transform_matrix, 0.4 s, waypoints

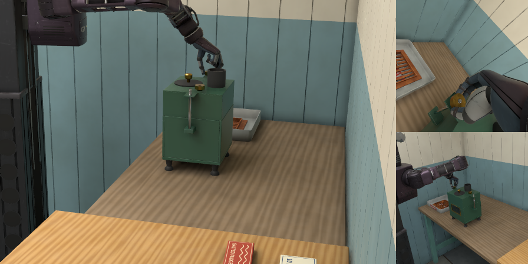R 527 0 269, 0 0 -100, 100 10 0, 22, tips 12 22 104, 20 56 105, 5 56 105, -9 36 47, -18 35 43. Base. Camera 513 -1968 683, -1 95 -30, 100 2 3
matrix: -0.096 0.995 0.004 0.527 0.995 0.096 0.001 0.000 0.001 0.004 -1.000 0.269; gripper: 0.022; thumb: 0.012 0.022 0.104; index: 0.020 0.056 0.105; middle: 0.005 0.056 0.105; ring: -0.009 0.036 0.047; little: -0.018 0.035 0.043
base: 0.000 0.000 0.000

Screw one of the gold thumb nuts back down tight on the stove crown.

matrix: -0.194 0.981 0.002 0.527 0.981 0.194 0.002 0.001 0.002 0.003 -1.000 0.268; gripper: 0.028; thumb: 0.012 0.018 0.104; index: 0.020 0.060 0.105; middle: 0.005 0.060 0.105; ring: -0.009 0.036 0.046
